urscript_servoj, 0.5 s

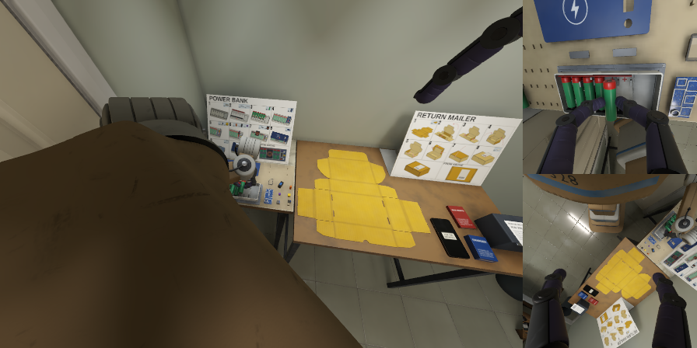R joints 161 -20 -132 58 15 95 156, 278 58 600, 0 0 -100, 0 100 0, 126, tips 0 -74 146, 0 74 147. L joints -16 24 3 110 53 -112 90, 188 471 54, -15 12 -98, 77 -61 -19, 13, tips 0 16 146, 0 -14 146. Torso joints 674. Base. Head 60 52. Camera 51 68 684, 30 53 -79, 87 -50 0
servoj([2.8180, -0.3471, -2.2998, 1.0077, 0.2539, 1.6631, 2.7174]) # right
rq_move(0) # right
set_thumb([0.000, -0.074, 0.146]) # right
set_index([0.000, 0.074, 0.147]) # right
servoj([-0.2739, 0.4204, 0.0562, 1.9229, 0.9303, -1.9537, 1.5786]) # left
rq_move(229) # left
set_thumb([0.000, 0.016, 0.146]) # left
set_index([0.000, -0.014, 0.146]) # left
set_torso([0.674])
set_base([0.000, 0.000, 0.0000])
set_head([1.0469, 0.9160])

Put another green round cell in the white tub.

servoj([-0.2558, 0.3902, 0.0714, 1.8691, 0.9279, -1.9301, 1.5330]) # left
rq_move(254) # left
set_thumb([0.000, 0.008, 0.143]) # left
set_index([0.000, -0.002, 0.141]) # left
set_base([0.000, 0.000, 0.0002])
